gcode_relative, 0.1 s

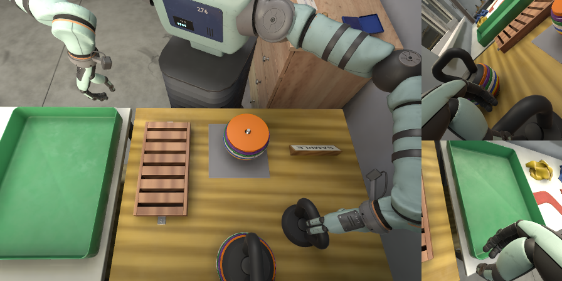R 417 -135 184, -33 23 -91, 75 -53 -41, 17, tips 13 24 104, 20 54 105, 5 54 105. L 504 526 130, 0 1 -100, -64 76 0, 42, tips 12 -12 104, 20 -67 105, 6 -67 105. Base. Camera 663 287 715, -39 -16 -91, -41 91 2

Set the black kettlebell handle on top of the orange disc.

T1 G91 G1 X0.0 Y0.0 Z0.0 A0.0 B0.0 C0.0 S17.2
T2 G91 G1 X-1.6 Y0.2 Z-10.7 A0.0 B0.0 C0.0 S41.9
